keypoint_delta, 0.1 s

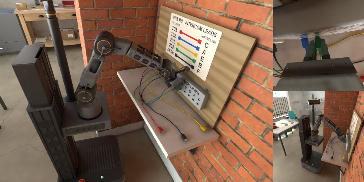R 278 565 821, 54 81 22, 37 0 -93, 17. Base. Camera 679, 3 59 80, 100 -5 0

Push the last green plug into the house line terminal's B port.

R512500505507500485495500516 B500500500
